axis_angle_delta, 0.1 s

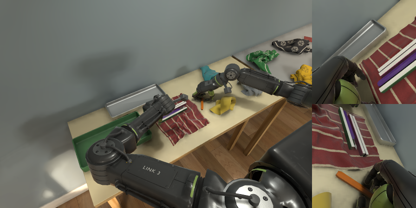R 537 -159 780, 0 0 -100, 65 76 0, 15, tips 17 26 106, 17 68 108, 7 44 74, -10 40 66, -22 40 59. L 539 127 820, -1 0 -100, -100 6 1, 32, tips 15 -12 125, 16 -74 126, 6 -44 74, -10 -40 66, -21 -39 60. Base. Camera 53 390 1515, 59 -32 -74, -50 -87 -2

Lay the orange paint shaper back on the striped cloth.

right position: 0.1 0.0 -0.1; gripper: 1.5; thumb: 0.0 0.1 0.0; index: 0.0 0.0 0.0; middle: 0.0 0.0 0.0; ring: 0.0 0.0 0.0; little: 0.0 0.0 0.0
left position: 0.0 0.0 0.0; gripper: 2.6; thumb: 0.0 -0.4 0.0; index: 0.0 0.6 0.0; middle: 0.1 0.1 0.1; ring: 0.0 -0.1 0.1; little: 0.0 0.0 0.0
base: 0.0 0.0 0.0
